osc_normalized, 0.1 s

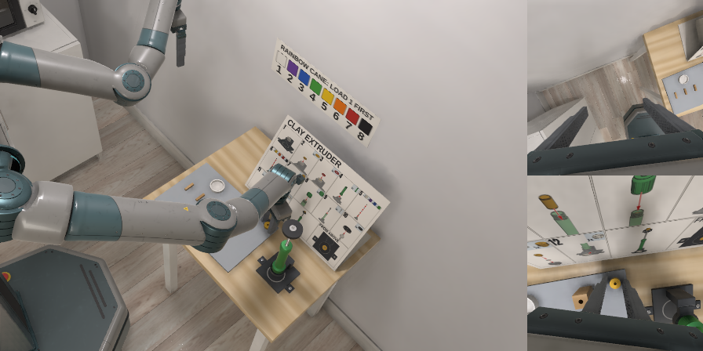R 739 -271 26, 0 0 -100, -7 -100 0, 36. L 676 308 310, 0 0 -100, 0 -100 0, 128. Base. Camera 146 -857 1434, 39 44 -81, 85 -51 13

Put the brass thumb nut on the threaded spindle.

[0.000, 0.000, 0.000, 0.000, 0.000, 0.000, 0.43, 0.000, 0.000, 0.000, 0.000, 0.000, 0.000, -1.00, 0.000, 0.000, 0.000]
